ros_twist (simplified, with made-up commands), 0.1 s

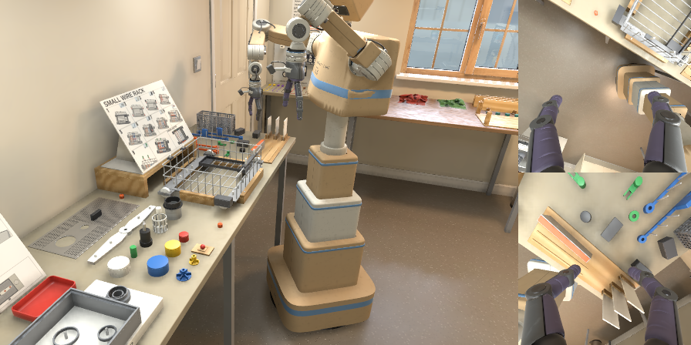R 332 -263 167, -1 0 -100, 17 -99 0, 72, tips 0 -44 145, 0 44 147. L 368 420 397, 0 0 -100, 0 -100 0, 126, tips 0 75 146, 0 -74 147. Base. Camera 748 1522 725, -22 -87 -43, -97 23 3

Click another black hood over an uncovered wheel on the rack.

right_twist: {linear: {x: 0.000, y: 0.000, z: 0.000}, angular: {x: 0.00, y: 0.00, z: 0.00}}
right_gripper: {position: 0.072}
right_thumb: {thumb_x: 0.000, thumb_y: 0.000, thumb_z: 0.000}
right_index: {index_x: 0.000, index_y: 0.000, index_z: 0.000}
left_twist: {linear: {x: 0.004, y: -0.003, z: 0.000}, angular: {x: 0.00, y: 0.00, z: 0.00}}
left_gripper: {position: 0.126}
left_thumb: {thumb_x: 0.000, thumb_y: 0.000, thumb_z: 0.000}
left_index: {index_x: 0.000, index_y: 0.000, index_z: 0.000}
cmd_vel: {linear: {x: -0.020, y: -0.011}, angular: {z: -0.07}}
